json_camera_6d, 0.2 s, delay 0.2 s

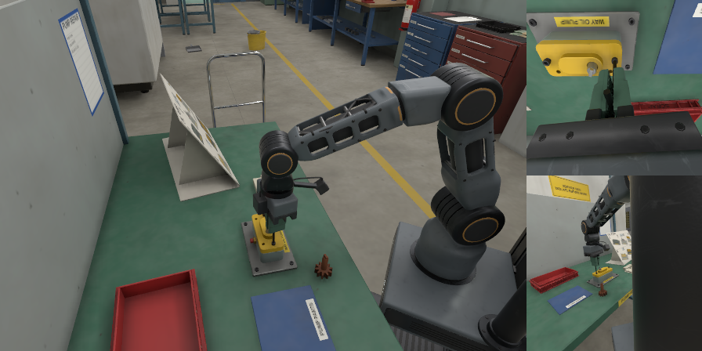R 28 111 713, 0 81 59, 38 54 -75, 4. Base. Camera 633, -1 -81 -59
{"arm": {"position": [0.028, 0.111, 0.713], "rotation": [0.925, -0.223, 0.309, 0.381, 0.543, -0.748], "gripper": 0.004}, "base": [0.000, 0.000, 0.000]}

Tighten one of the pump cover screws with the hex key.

{"arm": {"position": [0.027, 0.107, 0.710], "rotation": [0.763, -0.379, 0.523, 0.646, 0.448, -0.618], "gripper": 0.000}, "base": [0.000, 0.000, 0.000]}
